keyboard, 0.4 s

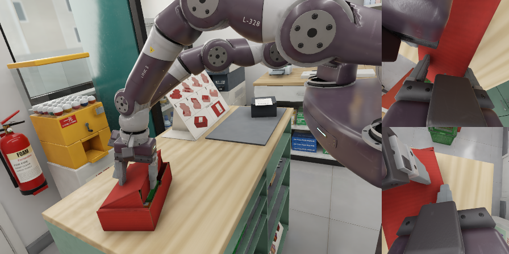R -261 346 574, -34 78 -53, -94 -23 25, 0. L -191 343 524, -17 99 2, 98 17 -13, 74. Base. Camera 432, -5 37 93, 99 14 0

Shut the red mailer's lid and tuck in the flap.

L> d1 f2 s1 i1 j4 x3
